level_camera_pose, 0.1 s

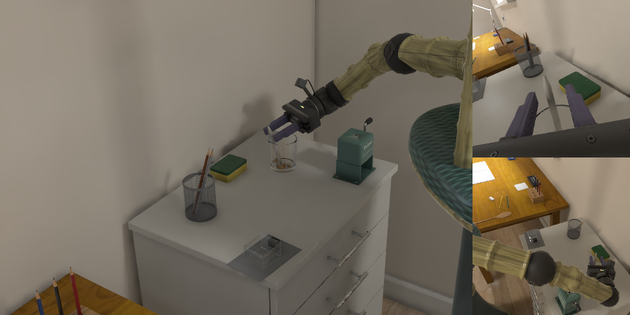R 61 870 1701, -83 28 -48, -50 1 87, 40. Camera 986, -2 48 88, 100 5 0
R515717675417528452450501587040

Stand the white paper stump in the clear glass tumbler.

R515717674417528452450501587044
